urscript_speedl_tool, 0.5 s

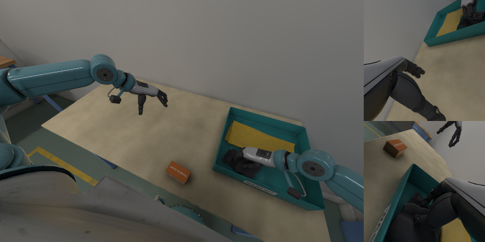R 250 506 188, -11 99 9, -77 -14 62, 11, tips 15 29 124, 15 67 125, 6 43 74. L -124 372 379, 2 100 1, -90 2 -44, 96, tips 15 10 124, 21 -103 125, 4 -104 126. Base. Head 24 51. Camera 1346, 0 77 63, 100 0 0

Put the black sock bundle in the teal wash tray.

speedl(in_tool([0.000, -0.010, 0.000, 0.00, 0.00, 0.00]), a=5) # right
rq_move(251) # right
set_thumb([0.000, 0.011, 0.000]) # right
set_index([0.000, -0.016, 0.001]) # right
set_middle([0.000, 0.000, 0.000]) # right
speedl(in_tool([0.000, 0.000, 0.000, 0.00, 0.00, 0.00]), a=5) # left
rq_move(0) # left
set_thumb([0.000, 0.000, 0.000]) # left
set_index([0.000, 0.000, 0.000]) # left
set_middle([0.000, 0.000, 0.000]) # left
set_base([0.000, 0.000, 0.000])
set_head([0.00, 0.00])
